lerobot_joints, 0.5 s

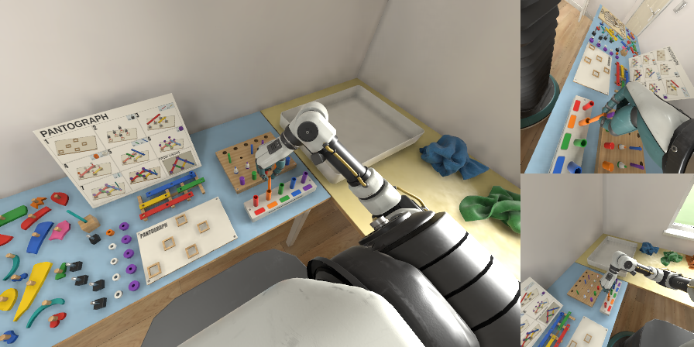R joints 5 44 128 78 -92 -39, 364 -240 177, 0 0 -100, 26 97 0, 1, tips 15 34 124, 17 55 125, 6 45 67, -10 41 59, -22 41 54. Torso joints 361. Base. Head -29 54. Camera 68 -40 702, 50 -28 -82, -48 -88 1
{"j1.pos": 5.1, "j2.pos": 43.6, "j3.pos": 127.6, "j4.pos": 77.7, "j5.pos": -91.7, "j6.pos": -39.0, "grip.pos": 1, "thumb_x.pos": 15.3, "thumb_y.pos": 34.2, "thumb_z.pos": 123.8, "index_x.pos": 16.7, "index_y.pos": 55.1, "index_z.pos": 125.5, "middle_x.pos": 6.2, "middle_y.pos": 44.6, "middle_z.pos": 66.7, "ring_x.pos": -9.9, "ring_y.pos": 41.1, "ring_z.pos": 59.2, "little_x.pos": -21.7, "little_y.pos": 40.7, "little_z.pos": 53.8, "t1.pos": 361.1, "forward.pos": 0.0, "left.pos": 0.0, "turn_left.pos": 0.0, "pan.pos": -28.8, "tilt.pos": 53.5}

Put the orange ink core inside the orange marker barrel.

{"j1.pos": 4.0, "j2.pos": 42.1, "j3.pos": 127.2, "j4.pos": 76.1, "j5.pos": -91.7, "j6.pos": -40.2, "grip.pos": 0, "thumb_x.pos": 16.1, "thumb_y.pos": 38.6, "thumb_z.pos": 122.6, "index_x.pos": 17.3, "index_y.pos": 50.7, "index_z.pos": 124.1, "middle_x.pos": 6.2, "middle_y.pos": 44.6, "middle_z.pos": 66.5, "ring_x.pos": -10.0, "ring_y.pos": 40.7, "ring_z.pos": 59.6, "little_x.pos": -21.5, "little_y.pos": 40.8, "little_z.pos": 54.2, "t1.pos": 361.1, "forward.pos": 0.0, "left.pos": 0.0, "turn_left.pos": 0.0, "pan.pos": -28.8, "tilt.pos": 53.4}
